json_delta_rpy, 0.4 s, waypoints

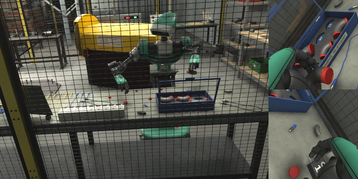R 583 -387 108, 1 1 -100, 80 60 1, 44, tips 15 17 124, 24 76 125, 6 76 125, -10 40 66, -21 39 60. L 469 171 199, 1 1 -100, -91 42 0, 25, tips 14 -30 123, 25 -69 125, 6 -71 126, -10 -43 56, -22 -42 51. Base. Camera 2184 -276 809, -92 -2 -40, 1 100 -6

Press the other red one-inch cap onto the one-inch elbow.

{"right": {"position": {"x": -3.2, "y": 5.1, "z": -93.5}, "grip": 0.46, "thumb": {"thumb_x": 0.1, "thumb_y": -0.5, "thumb_z": 0.0}, "middle": {"middle_x": -0.1, "middle_y": 0.6, "middle_z": -0.1}, "ring": {"ring_x": 0.0, "ring_y": 0.0, "ring_z": -0.3}, "little": {"little_x": 0.2, "little_y": 0.0, "little_z": 0.2}}, "left": {"position": {"x": 0.0, "y": -0.3, "z": 0.5}, "grip": 0.11, "thumb": {"thumb_x": 4.8, "thumb_y": -34.7, "thumb_z": -16.4}, "index": {"index_x": -3.9, "index_y": 17.8, "index_z": -5.2}, "middle": {"middle_x": -0.3, "middle_y": 19.2, "middle_z": -7.5}, "ring": {"ring_x": -0.2, "ring_y": -0.3, "ring_z": -0.2}, "little": {"little_x": 0.5, "little_y": 0.3, "little_z": 0.3}}}
